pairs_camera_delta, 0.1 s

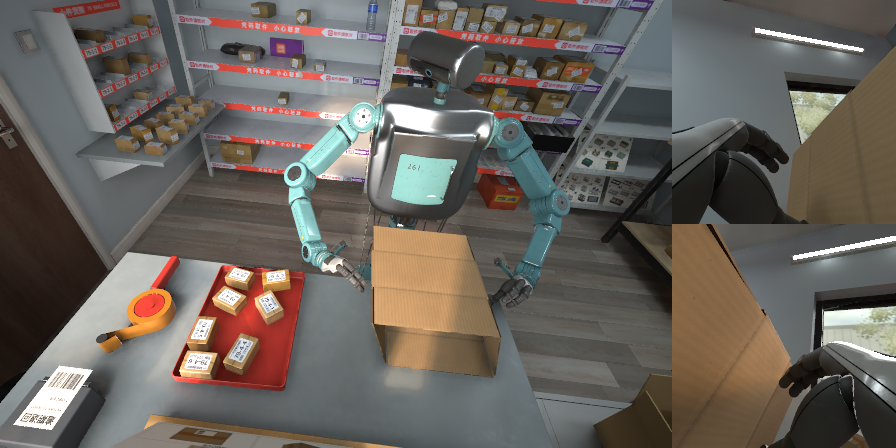R 70 175 866, 69 67 -27, -5 -33 -94, 70, tips 15 4 124, 21 89 125, 4 89 125. L 452 217 855, -83 50 -23, -7 32 95, 70, tips 15 -5 125, 21 -89 125, 4 -90 125. Base. Camera 797, 6 -75 -66

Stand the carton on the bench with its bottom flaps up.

R: position x=+23 y=+7 z=-7 rotation rx=+0.2 ry=-0.3 rz=+0.2 thumb thumb_x=+0 thumb_y=+0 thumb_z=+0 index index_x=+0 index_y=+0 index_z=+0 middle middle_x=+0 middle_y=+0 middle_z=+0 | L: position x=-19 y=+1 z=-4 rotation rx=+0.2 ry=+0.0 rz=-0.4 grip=+1 thumb thumb_x=+0 thumb_y=+0 thumb_z=+0 index index_x=+0 index_y=-1 index_z=+1 middle middle_x=+0 middle_y=+0 middle_z=-1 | base forward=+0 left=+0 turn_left=+0.0
